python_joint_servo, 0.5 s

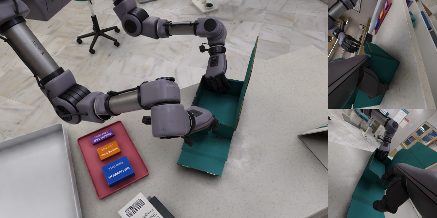R joints 28 13 91 52 -97 -66, 567 -239 871, 14 5 -99, 24 97 9, 51, tips 15 14 125, 23 80 125, 5 81 125, -14 80 122, -35 80 109. L joints 28 -10 72 37 -81 -109, 600 56 780, 47 -16 -87, 22 97 -6, 3, tips 15 -34 124, 21 -53 125, 5 -51 125, -11 -49 122, -28 -49 109. Torso joints 430. Base. Camera 650 -668 1487, -25 61 -75, 95 31 -6
right.servo_j([0.489, 0.221, 1.580, 0.901, -1.694, -1.147])
right.gripper.move(0.051)
right.move_thumb(0.015, 0.014, 0.125)
right.move_index(0.023, 0.080, 0.125)
right.move_middle(0.005, 0.081, 0.125)
right.move_ring(-0.014, 0.080, 0.122)
right.move_little(-0.035, 0.080, 0.109)
left.servo_j([0.486, -0.170, 1.265, 0.638, -1.414, -1.899])
left.gripper.move(0.003)
left.move_thumb(0.015, -0.034, 0.124)
left.move_index(0.021, -0.053, 0.125)
left.move_middle(0.005, -0.051, 0.125)
left.move_ring(-0.011, -0.049, 0.122)
left.move_little(-0.028, -0.049, 0.109)
torso.move(0.430)
base.move(0.000, 0.000, 0.000)

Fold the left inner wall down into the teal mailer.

right.servo_j([0.537, 0.373, 1.427, 0.981, -1.684, -1.057])
right.gripper.move(0.091)
right.move_thumb(0.015, -0.007, 0.124)
right.move_index(0.025, 0.099, 0.126)
right.move_middle(0.005, 0.101, 0.126)
right.move_ring(-0.016, 0.101, 0.122)
right.move_little(-0.039, 0.098, 0.105)
left.servo_j([0.515, -0.136, 1.217, 0.674, -1.404, -1.914])
left.gripper.move(0.000)
left.move_thumb(0.019, -0.064, 0.110)
left.move_index(0.020, -0.040, 0.119)
left.move_middle(0.005, -0.041, 0.119)
left.move_ring(-0.010, -0.043, 0.119)
left.move_little(-0.029, -0.048, 0.109)
